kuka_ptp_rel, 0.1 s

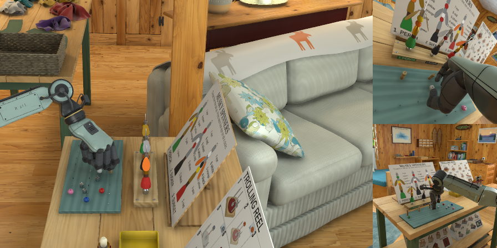R joints -2 16 89 -31 -83 55, 652 -75 907, 0 0 -100, 57 -82 0, 12, tips 22 34 129, 23 79 130, 8 52 89, -13 48 80. Torso joints 755. Camera 200 -1578 1865, 39 80 -45, 91 -42 5

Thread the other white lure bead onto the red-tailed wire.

PTP_REL {A1 -0.11, A2 -0.08, A3 -0.56, A4 -0.09, A5 0.50, A6 0.43}
